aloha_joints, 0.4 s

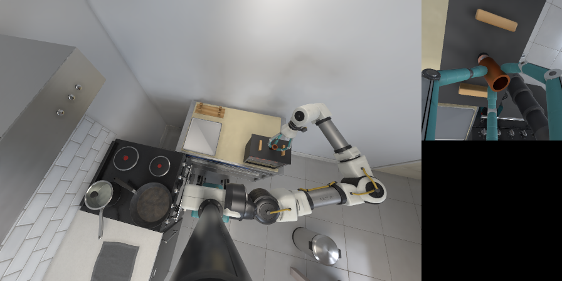R joints 110 77 -104 108 -76 101 49, 370 -351 301, -19 6 -98, -93 29 20, 27, tips 0 -14 198, 19 12 199, -20 12 199. Torso joints 493. Camera 31 -4 1133, 36 6 -93, 14 -99 -1
[1.919, 1.343, -1.824, 1.877, -1.322, 1.764, 0.849, 0.15, 0.000, -0.014, 0.198, 0.019, 0.012, 0.199, -0.020, 0.012, 0.199, 0.493]

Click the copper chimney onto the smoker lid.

[1.905, 1.335, -1.830, 1.857, -1.316, 1.761, 0.836, 0.07, 0.000, -0.006, 0.196, -0.010, 0.004, 0.189, 0.010, 0.004, 0.188, 0.493]
